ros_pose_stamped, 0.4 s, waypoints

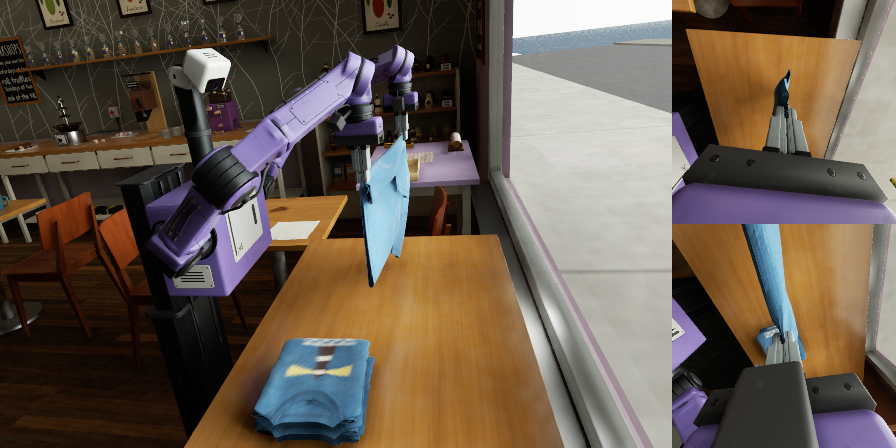R 475 -106 1184, 0 0 -100, 99 -13 0, 5. L 531 322 1184, 0 0 -100, 99 -12 0, 4. Base. Camera 643 -1049 1444, -23 91 -35, 97 20 -11
right_pose: {position: {x: 0.4751, y: -0.1059, z: 1.1839}, orientation: {x: -0.750, y: -0.661, z: 0.002, w: 0.001}}
right_gripper: {position: 0.0045}
left_pose: {position: {x: 0.5313, y: 0.3217, z: 1.1842}, orientation: {x: -0.750, y: -0.662, z: 0.000, w: 0.000}}
left_gripper: {position: 0.0038}
base: {forward: 0.0000, left: 0.0000, turn_left: 0.000}

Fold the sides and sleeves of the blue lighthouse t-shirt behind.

right_pose: {position: {x: 0.5262, y: -0.1122, z: 1.1779}, orientation: {x: -0.715, y: -0.700, z: 0.000, w: 0.000}}
right_gripper: {position: 0.0000}
left_pose: {position: {x: 0.5374, y: 0.3202, z: 1.1789}, orientation: {x: -0.715, y: -0.699, z: 0.000, w: 0.001}}
left_gripper: {position: 0.0000}
